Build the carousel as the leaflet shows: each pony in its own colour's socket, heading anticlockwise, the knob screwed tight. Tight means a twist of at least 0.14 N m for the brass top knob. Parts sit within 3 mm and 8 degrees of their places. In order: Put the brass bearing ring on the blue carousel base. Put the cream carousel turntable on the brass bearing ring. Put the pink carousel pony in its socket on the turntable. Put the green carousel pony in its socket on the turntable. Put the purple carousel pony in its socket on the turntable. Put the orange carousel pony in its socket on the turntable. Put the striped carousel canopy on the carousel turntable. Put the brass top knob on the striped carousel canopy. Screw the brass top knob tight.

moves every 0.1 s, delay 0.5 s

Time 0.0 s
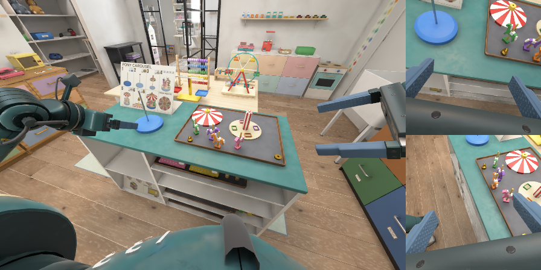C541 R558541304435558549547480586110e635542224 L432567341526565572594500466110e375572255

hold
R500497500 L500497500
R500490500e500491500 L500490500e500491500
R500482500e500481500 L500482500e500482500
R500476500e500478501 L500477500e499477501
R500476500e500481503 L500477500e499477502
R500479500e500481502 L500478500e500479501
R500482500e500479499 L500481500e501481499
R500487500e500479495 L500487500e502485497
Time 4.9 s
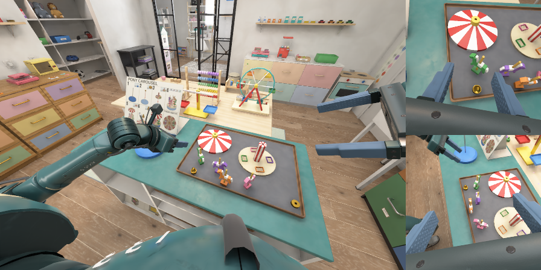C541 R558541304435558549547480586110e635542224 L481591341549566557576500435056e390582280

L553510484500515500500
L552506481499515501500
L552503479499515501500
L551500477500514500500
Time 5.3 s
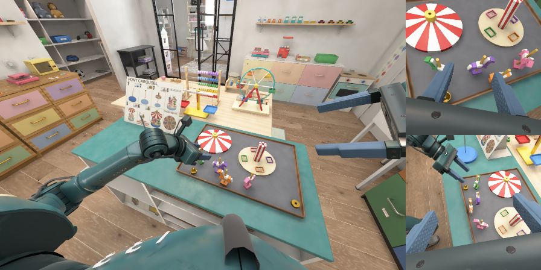C541 R558541304435558549547480586110e635542224 L504598334560567544559500420056e404591286

L551499475500514500500
L550503476500515500500
L550508478499515501500
L548514480499515501500
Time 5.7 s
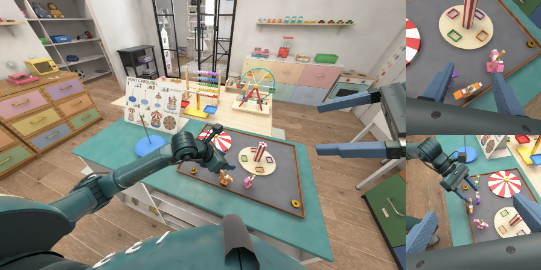C541 R558541304435558549547480586110e635542224 L527602327567568529540500408056e422595293

L547520482500514500500
L545526485500513500500
L542530488500511500500
L537531491500508500500
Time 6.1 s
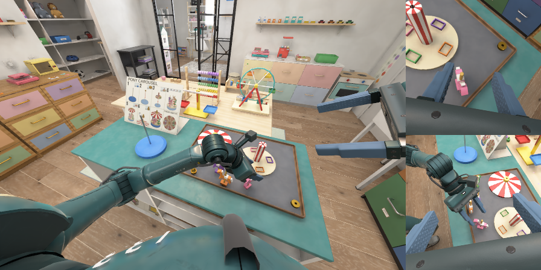C541 R558541304435558549547480586110e635542224 L546602318571568516522500402056e440595298

L530529494500505500500
L521523497
L513517499500501500500
L507510500
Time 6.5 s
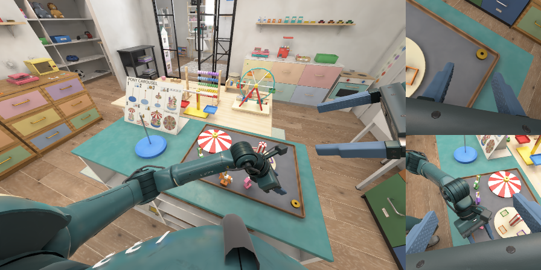C541 R558541304435558549547480586110e635542224 L567611310572569500500500400056e457593299

L503504500
hold
hold
L504506498
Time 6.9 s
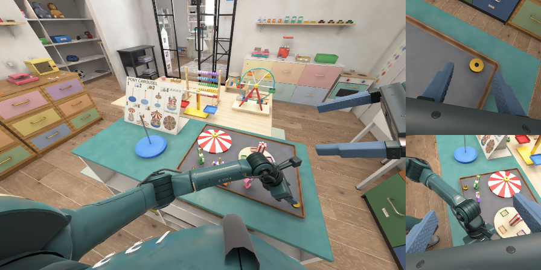C541 R558541304435558549547480586110e635542224 L581623307572570494491500400056e468593296

L508513495500499500483
L513519493
L516521493
L515519494
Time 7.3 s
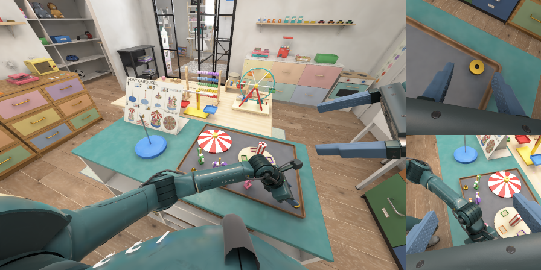C541 R558541304435558549547480586110e635542224 L583625307572570493491500400056e471593295

L511513497
L506507499
L503503500
hold
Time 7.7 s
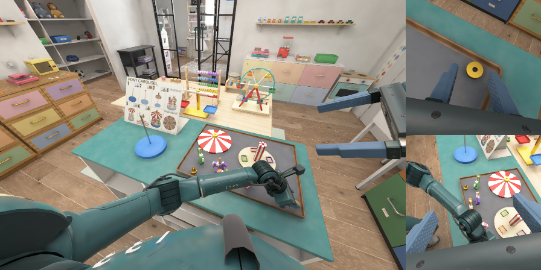C541 R558541304435558549547480586110e635542224 L587631304572570494492500400040e474593292

L500500500
L500500500500500500478
hold
hold
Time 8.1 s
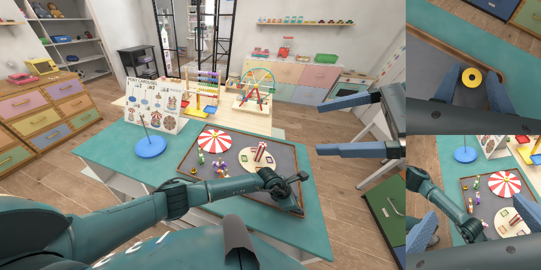C541 R558541304435558549547480586110e635542224 L591636303572570494492500400039e479593289

hold
hold
hold
L500492500
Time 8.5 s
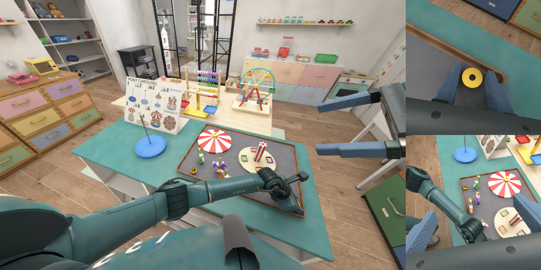C541 R558541304435558549547480586110e635542224 L591636303572570494492500400031e479593289

L499482500
L495470502
L489461505500498500500
L479458510500496500500e480499514
L470460513500494500500
